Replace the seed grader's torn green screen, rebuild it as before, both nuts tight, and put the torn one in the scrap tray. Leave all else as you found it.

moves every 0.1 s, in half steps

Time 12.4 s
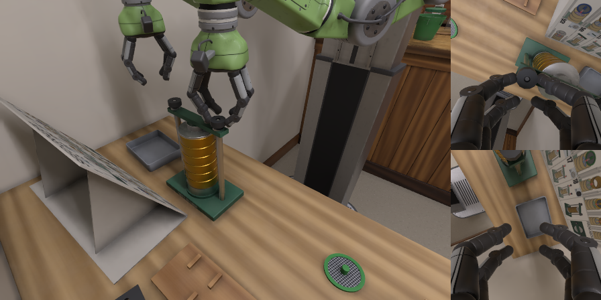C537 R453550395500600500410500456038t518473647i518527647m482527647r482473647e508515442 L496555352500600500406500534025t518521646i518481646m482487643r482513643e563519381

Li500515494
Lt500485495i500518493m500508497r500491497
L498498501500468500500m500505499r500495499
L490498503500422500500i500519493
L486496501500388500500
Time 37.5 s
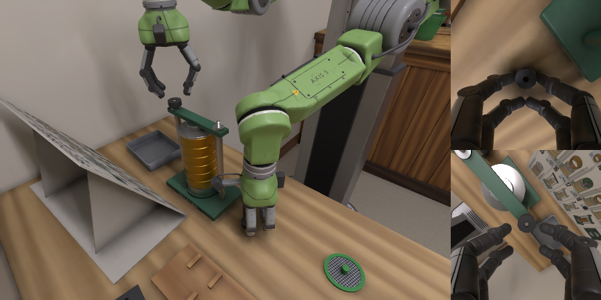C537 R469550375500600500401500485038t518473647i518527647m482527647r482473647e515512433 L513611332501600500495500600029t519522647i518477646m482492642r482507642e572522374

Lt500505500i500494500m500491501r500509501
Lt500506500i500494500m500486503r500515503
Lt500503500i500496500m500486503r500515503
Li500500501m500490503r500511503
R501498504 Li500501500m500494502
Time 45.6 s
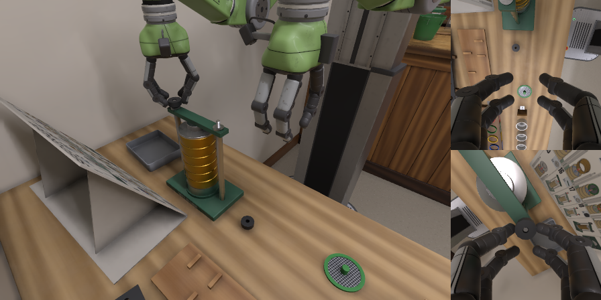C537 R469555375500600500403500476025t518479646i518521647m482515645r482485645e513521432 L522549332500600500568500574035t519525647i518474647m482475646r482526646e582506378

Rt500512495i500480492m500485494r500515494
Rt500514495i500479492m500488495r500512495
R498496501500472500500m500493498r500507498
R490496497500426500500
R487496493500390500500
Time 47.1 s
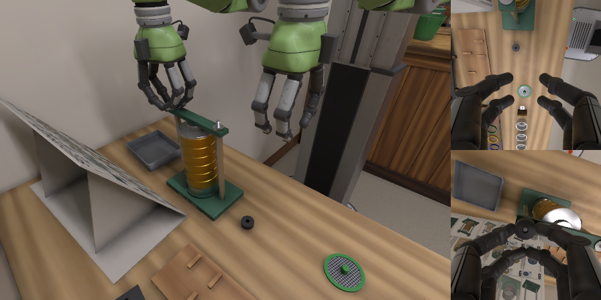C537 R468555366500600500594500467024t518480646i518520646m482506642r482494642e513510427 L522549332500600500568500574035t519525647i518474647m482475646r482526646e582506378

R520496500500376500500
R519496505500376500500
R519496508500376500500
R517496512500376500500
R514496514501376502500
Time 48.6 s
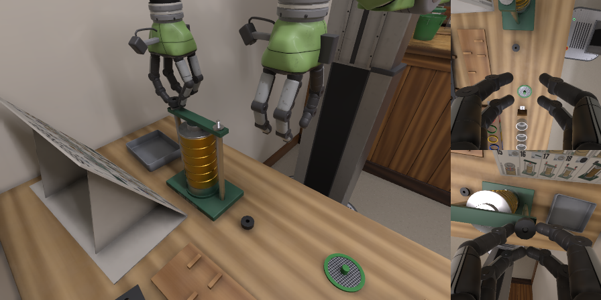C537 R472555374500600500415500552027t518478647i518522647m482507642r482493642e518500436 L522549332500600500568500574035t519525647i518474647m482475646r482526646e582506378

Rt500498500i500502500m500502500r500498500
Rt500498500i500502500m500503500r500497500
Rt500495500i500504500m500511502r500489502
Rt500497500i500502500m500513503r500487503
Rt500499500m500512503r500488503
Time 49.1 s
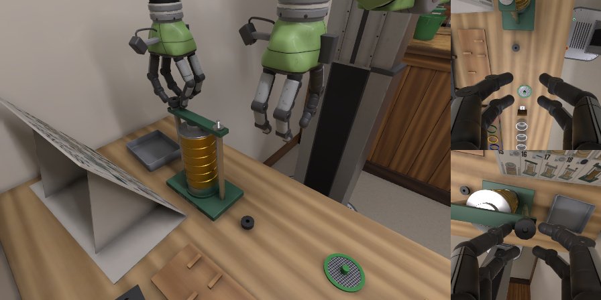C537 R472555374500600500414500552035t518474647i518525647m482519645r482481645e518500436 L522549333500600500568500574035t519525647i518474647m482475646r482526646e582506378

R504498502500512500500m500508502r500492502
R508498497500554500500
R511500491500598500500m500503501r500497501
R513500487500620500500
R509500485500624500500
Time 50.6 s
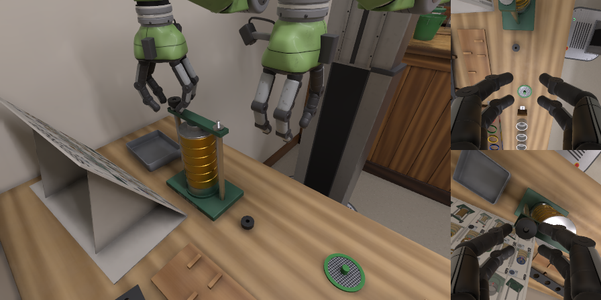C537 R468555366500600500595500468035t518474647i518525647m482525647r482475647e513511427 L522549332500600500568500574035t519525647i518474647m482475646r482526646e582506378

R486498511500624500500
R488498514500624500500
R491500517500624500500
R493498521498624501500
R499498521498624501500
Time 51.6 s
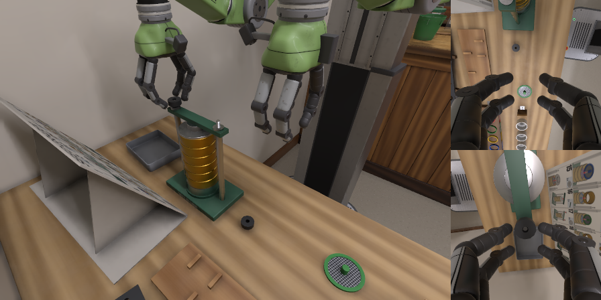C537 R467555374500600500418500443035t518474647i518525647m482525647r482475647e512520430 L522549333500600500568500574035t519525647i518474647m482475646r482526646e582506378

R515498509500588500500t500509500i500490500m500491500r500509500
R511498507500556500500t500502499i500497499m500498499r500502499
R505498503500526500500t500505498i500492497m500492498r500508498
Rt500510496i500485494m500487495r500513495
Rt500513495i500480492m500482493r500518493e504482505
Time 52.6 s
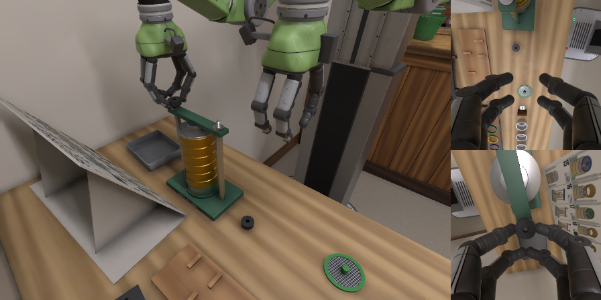C537 R467555374500600500425500434023t518480646i518520646m482506642r482494642e513519431 L522549333500600500568500574035t519525647i518474647m482475646r482526646e582506378

R490496487500376500500
R494496487500376500500
R498496484500376500500
R502496483500376500500
R508496484500376500500
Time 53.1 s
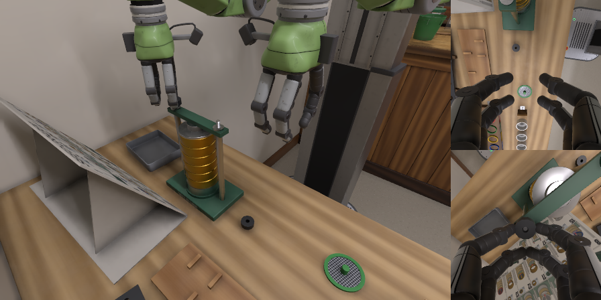C537 R465555369500600500526500403023t518480646i518520647m482506642r482494642e511513428 L522549332500600500568500574035t519525647i518474647m482475646r482526646e582506378

R512496486500376500500
R513496487500376500500
R517496492500378500500
R519496495500376500500
R520496500500376500500
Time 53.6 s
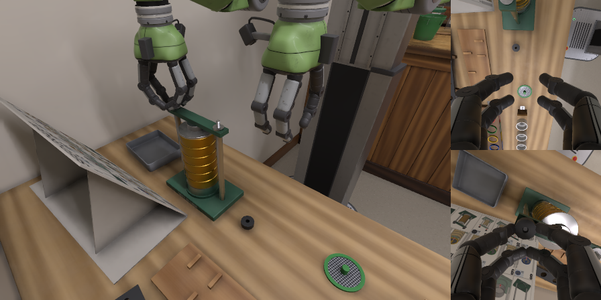C537 R469555366500600500598500480023t518480646i518520647m482506642r482494642e513509428 L522549332500600500568500574035t519525647i518474647m482475646r482526646e582506378

R520496502500376500500
R521498507500376500500
R519496511500376500500
R517496515500376500500
R514498517501376502500
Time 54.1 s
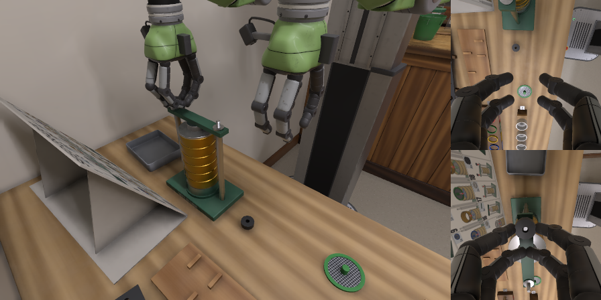C537 R473555368500600499561501579023t518480646i518520647m482506642r482494642e517507430 L522549332500600500568500574035t519525647i518474647m482475646r482526646e582506378

R510498520501376502500
R506496521503376500500
R502496522502376499500
R496496521500376500500
R492498519500376500500
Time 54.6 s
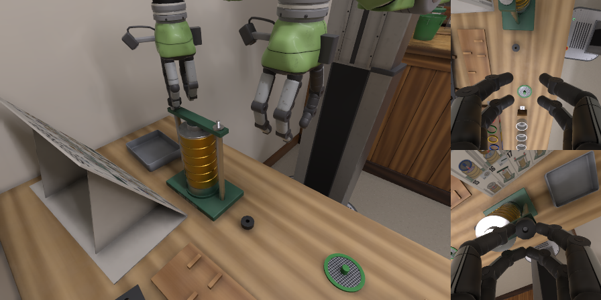C537 R474555372500600500456500590023t518480646i518520647m482506642r482494642e519503435 L522549332500600500568500574035t519525647i518474647m482475646r482526646e582506378

R491496517500384500500t500510497i500485495m500496499r500504499
R491496512500412500500t500503499i500496499m500499500r500501500
R495498507500444500500t500499500i500501500m500501500r500499500
R498498504500474500500i500501500m500501500
Rt500498500i500502500m500502500r500498500
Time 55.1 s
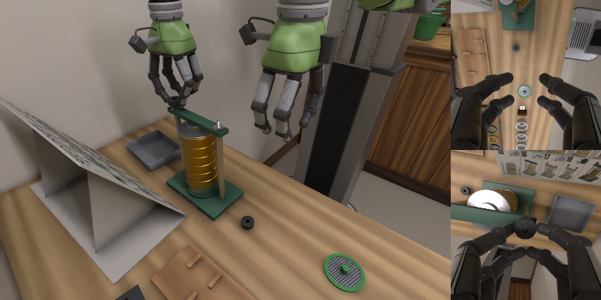C537 R472554374500600500415501552027t518478647i518522647m482507643r482492642e518499436 L522549332500600500568500574035t519525647i518474647m482475646r482526646e581506378

Rt500498500i500502500m500503500r500498500
Rt500495499i500505499m500509501r500491501
Rt500496500i500503500m500513503r500488503
Rt500499500i500502500m500512503r500488503
R504498499500526500500m500509502r500491503
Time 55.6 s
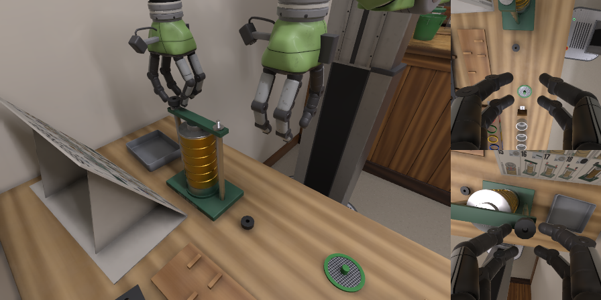C537 R472554374500600500416500554035t518474647i518525647m482521645r482480645e518499436 L522549333500600500568500574035t519525647i518474647m482475646r482526646e582506378

R511498494500572500500m500505501r500494502
R514498489498608501500m500503501
R512500486500622500500m500502501
R506500485500626500500r500499500
R502498483500624500500
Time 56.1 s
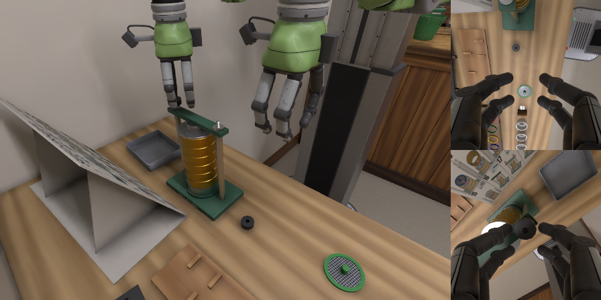C537 R474554371500600500498500600035t518474647i518525647m482525647r482475647e518504434 L522549333500600500568500574035t519525647i518474647m482475646r482526646e582506378

R499498483500624500500
R496498485498624501500
R491498489498624501500
R488498491500624500500
R485498494500624500500
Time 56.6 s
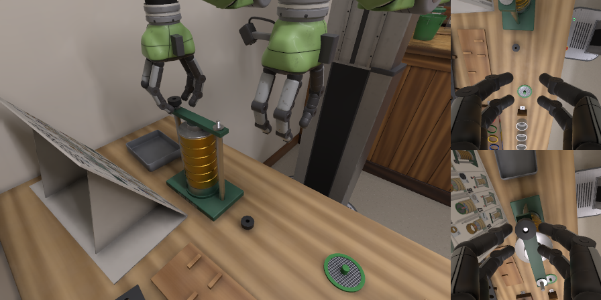C537 R472554367500600500589500546035t518474647i518525647m482525647r482475647e516508429 L522549333500600500568500574035t519525647i518474647m482475646r482526646e582506378

R483498495500624500500
R483498501498624501500
R484498505498624501500
R485500510498624501500
R487498513500624500500
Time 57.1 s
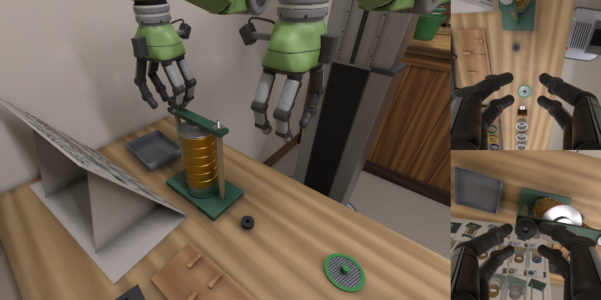C537 R467555367500600500580500441035t518474647i518525647m482525647r482475647e512512427 L522549332500600500568500574035t519525647i518474647m482475646r482526646e582506378

R490498516500622500500
R492498519500622500500
R495498519498624501500
R499498521498624501500
R505498522500624500500e501508512 Le498502497
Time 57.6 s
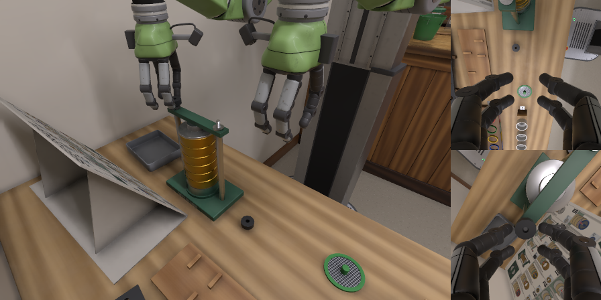C537 R465555371499600500483500402035t518474647i518525647m482525647r482475647e511516429 L522549332500600500568500574035t519525647i518474647m482475646r482526646e582506378

R508498519499624498500
R511498517499624498500
R515502516500624500500
R514498512500606500500t500505500i500494500m500494500r500505500
R513498507500574500500t500511500i500489500m500489500r500511500
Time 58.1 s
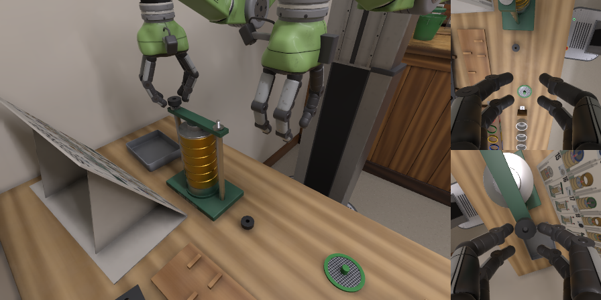C537 R468555375500600499407500464029t518477647i518523647m482522647r482477647e513520431 L522549333500600500568500574035t519525647i518474647m482475646r482526646e581506378

R508496504500540500500t500503499i500495499m500496499r500504499
R505498503500516500500t500506497i500490496m500491496r500509496
Rt500511495i500483493m500487494r500513494
Rt500513495i500480492m500485494r500515494
Rt500514495i500480492m500489496r500511496
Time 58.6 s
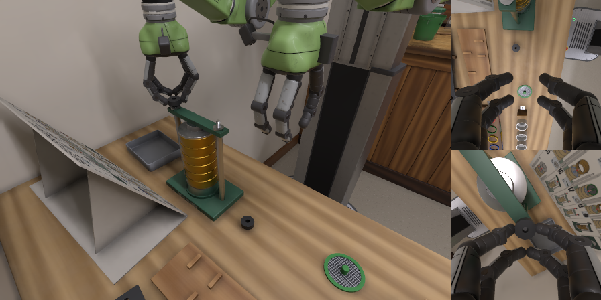C537 R468555375500600500403500475024t518480646i518520646m482506641r482493641e513520432 L522549332500600500568500574035t519525647i518474647m482475646r482526646e581506378

R498496501500474500500i500480492
R492496496500426500500
R487496493500390500500
R489496489500378500500
R492496486500376500500
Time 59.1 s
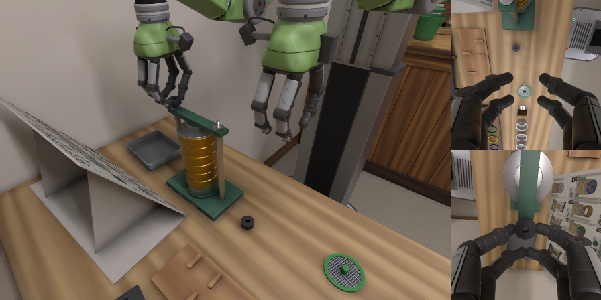C537 R466555373500600500448500415024t518480646i518520646m482506641r482494641e512517430 L522549333500600500568500574035t519525647i518474647m482475646r482526646e582506378

R495496484500376500500
R500496484500376500500
R505496483500376500500
R509496485500376500500
R512496486500376500500
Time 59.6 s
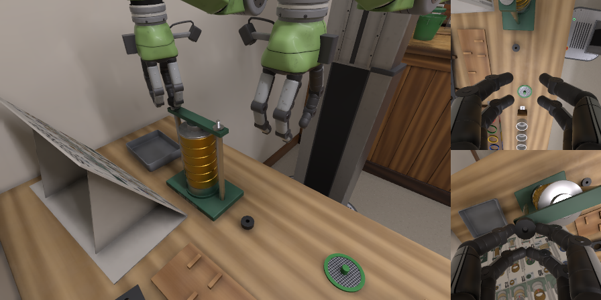C537 R466555368500600500554500416024t518480646i518520646m482506641r482494641e511512428 L522549332500600500568500574035t519525647i518474647m482475646r482526646e582506378

R514496489500376500500
R518496494500376500500
R520496497499376498500
R520496500499376498500
R519496505500376500500
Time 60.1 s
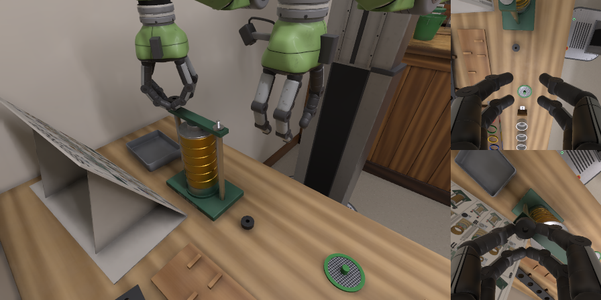C537 R470554366501600500599499511024t518480646i518520646m482506641r482494641e514508428 L522549332500600500568500574035t519525647i518474647m482475646r482526646e582506378

R519496508500376500500
R517496512500376500500
R515496516500376500500
R512498519500376500500
R508498519500376500500
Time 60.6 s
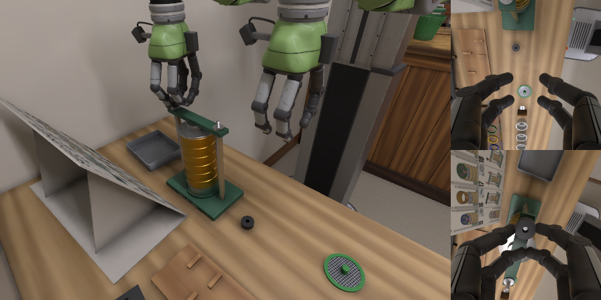C537 R474554369500600500534500594024t518480646i518520646m482506641r482494641e517506431 L522549332500600500568500574035t519525647i518474647m482475646r482526646e582506378

R503496520500376500500
R499496521500376500500
R496496521500376500500
R492496519501376502500
R491498515501394502500t500507498i500490497m500497499r500503499
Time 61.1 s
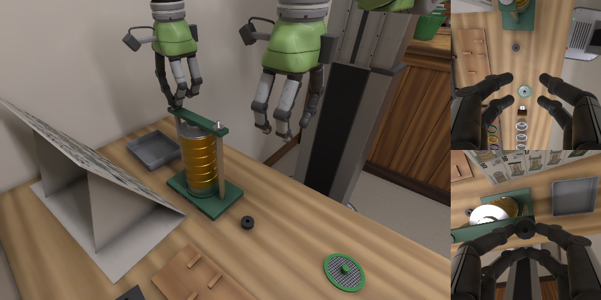C537 R473554374500600500431500573024t518480646i518520646m482506641r482494641e519501435 L522549332500600500568500574035t519525647i518474647m482475646r482526646e581506378

R493496511500424500500t500501500i500499500m500499500r500501500
R497496505500458500500t500499500i500501500m500501500r500499500
R500498503500484500500t500499500i500501500m500502500r500498500
R502500503500496500500t500498500i500502500m500502500r500498500
R502500503t500498500i500503500m500503500r500497500
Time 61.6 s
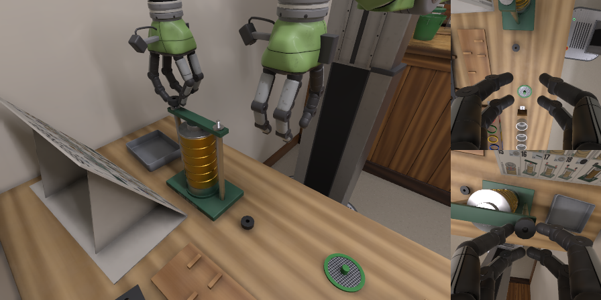C537 R472554374500600500414500552029t518477647i518522647m482508642r482491642e518499436 L522549332500600500568500574035t519525647i518474647m482475646r482526646e581506378

Rt500497499i500503499m500503500r500497500
Rm500510502r500490502
Rt500499500i500502500m500512503r500488503
R503498500500508500500m500512504r500489504
R508498497500550500500m500508503r500493503
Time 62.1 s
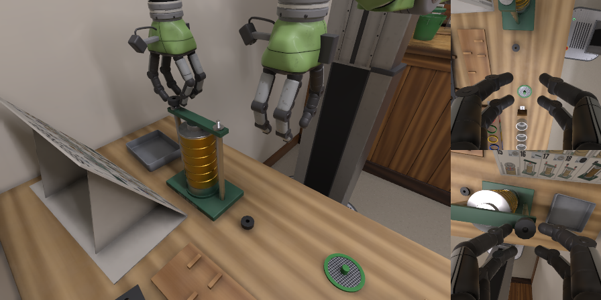C537 R472554374500600500417500556035t518474646i518525646m482522645r482478645e518500436 L522549333500600500568500574035t519525647i518474647m482475646r482526646e581506378

R511498491498594501500r500496502
R511498489498618501500
R510500487500624500500m500502500r500498500
R505498483500624500500
R501498482500624500500m500501500r500499500
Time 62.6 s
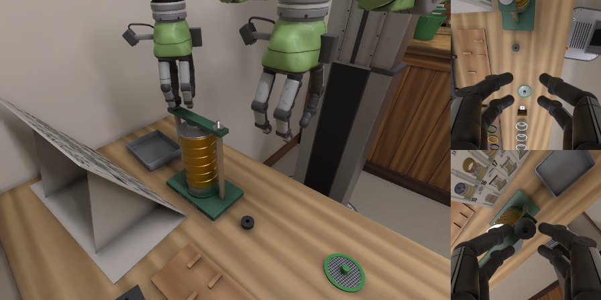C537 R474554370500600500508500600035t518475646i518525646m482525646r482475646e518504433 L522549333500600500568500574035t519525647i518474647m482475646r482526646e581506378

R498498484498624501500
R494500487498624501500
R489498489500624500500
R485498491500624500500
R483498495498624501500
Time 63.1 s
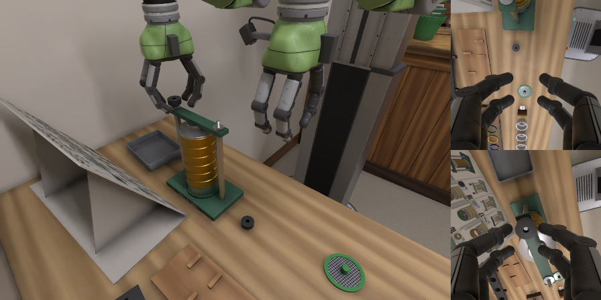C537 R471554366500600500593500536035t518475646i518525646m482525646r482475646e515508428 L522549332500600500568500574035t519525647i518474647m482475646r482526646e582506378

R484498500498624501500
R484498502500624500500
R483498508500624500500
R484498512498622501500
R487498516498622501500
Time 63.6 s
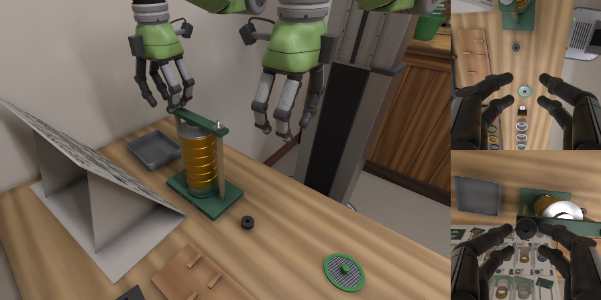C537 R467554367500600500574500433035t518475646i518525646m482525646r482475646e512511427 L522549332500600500568500574035t519525647i518474647m482475646r482526646e582506378

R491498517500624500500
R495498519500624500500
R498498520500624500500
R502500522500624500500
R506498521500624500500
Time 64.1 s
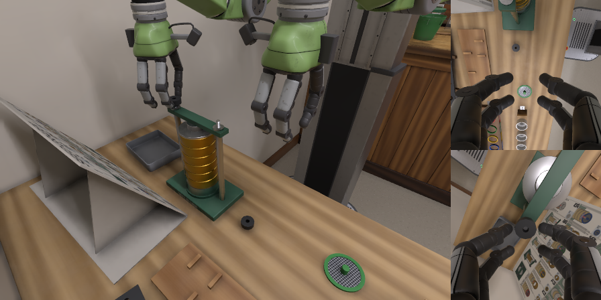C537 R465554372500600500472500404035t518475646i518525646m482525646r482475646e511516429 L522549332500600500568500574035t519525647i518474647m482475646r482526646e582506378

R510500520500624500500
R514498517500624500500
R516498513500618500500t500502500i500498500m500498500r500503500
R515498509500590500500t500508500i500492500m500492500r500508500
R511498507500558500500t500506500i500495500m500494500r500505500
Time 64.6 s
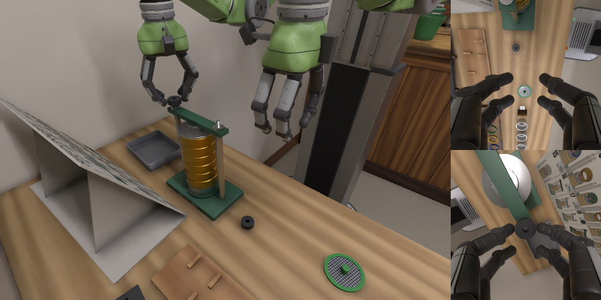C537 R468554375500600500405500468027t518479647i518522647m482521647r482479647e513520431 L522549333500600500568500574035t519525647i518474647m482475646r482526646e582506378

R505498503500528500500t500504499i500493498m500493498r500507498
Rt500508497i500487496m500489496r500511496
Rt500513495i500480492m500483493r500517493e504482505
Ri500482493m500487495
R501496502498492501500t500515495i500480493m500491497r500510497
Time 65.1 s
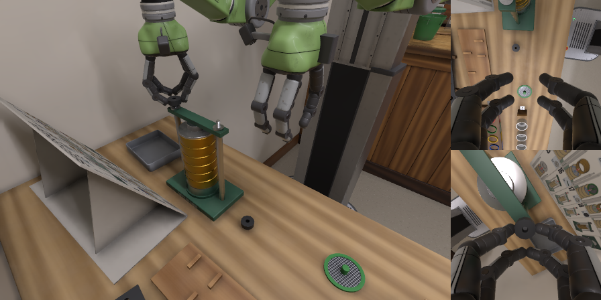C537 R468554375500600500403500475025t518479646i518520646m482506641r482494641e513520431 L522549333500600500568500574035t519525647i518474647m482475646r482526646e581506378

R496496498500450500500r500506498
R491496495500406500500
R487496490500380500500
R490498487498376501500
R493498485500376500500
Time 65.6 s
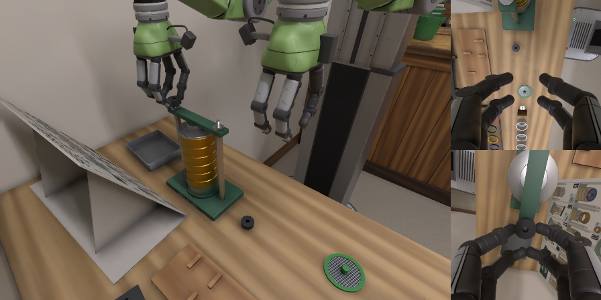C537 R465554372500600500458500409024t518480646i518520646m482506642r482494642e512516430 L522549333500600500568500574035t519525647i518474647m482475646r482526646e581506378

R498496484500376500500
R502496483500376500500
R508498484498376501500
R512498486500376500500
R514498489500376500500
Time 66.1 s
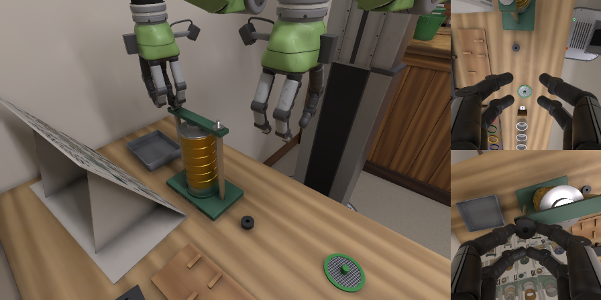C537 R466554368500600500563500422024t518480646i518520646m482506642r482494642e512511428 L522549332500600500568500574035t519525647i518474647m482475646r482526646e582506378

R517496492500378500500
R519496495500376500500
R522498498500376500500
R521498501500376500500
R521498507500376500500
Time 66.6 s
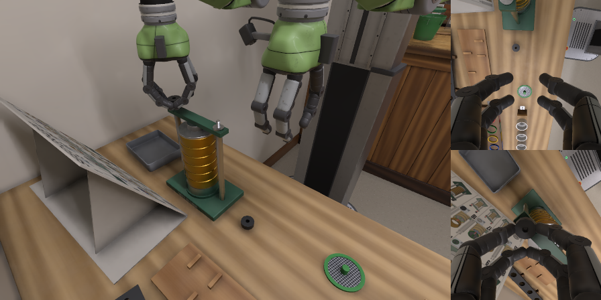C537 R471554366500600500598500522024t518480646i518520646m482506642r482494642e514508428 L522549332500600500568500574035t519525647i518474647m482475646r482526646e582506378

R519496511500376500500
R517498515500376500500
R514498517500376500500
R510498520500376500500
R506498521500376500500
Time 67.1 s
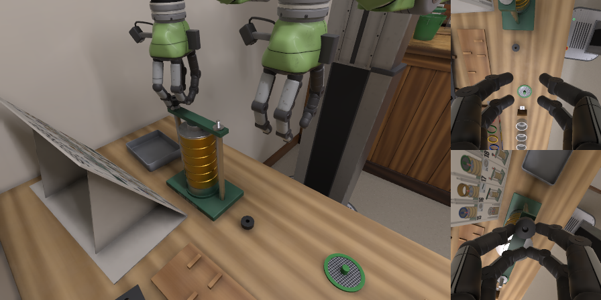C537 R474554369500600499524501597024t518480646i518520646m482506642r482494642e518505432 L522549332500600500568500574035t519525647i518474647m482475646r482526646e582506378

R502498522501376502500
R498498520501376502500
R495498519500376500500
R491498517502382499500
R490498513500408500500
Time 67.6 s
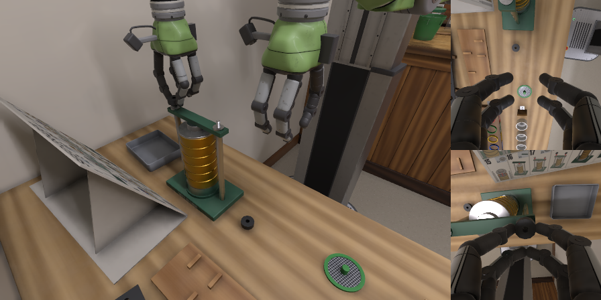C537 R473554374500600500426500567024t518480646i518520646m482506642r482494642e519501436 L522549333500600500568500574035t519525647i518474647m482475646r482526646e581506378

R493498508500440500500
R498498504500472500500
hold
hold
R502482503
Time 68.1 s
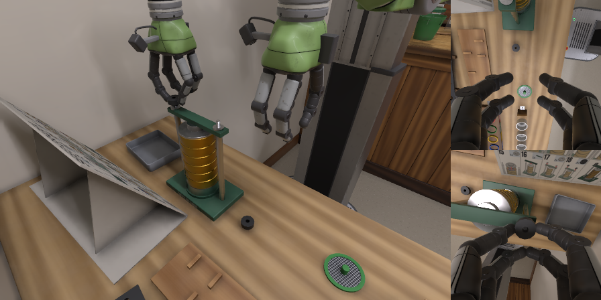C537 R472554374500600500415500552024t518480646i518520646m482506642r482494642e518499436 L522549333500600500568500574035t519525647i518474647m482475646r482526646e581506378

R502468503 L498498504
R501468514500506500500 L484490515
R501486530500512500500 L462484530
R499518554500524500500 L431482552
R498548575500534500500 L406486569
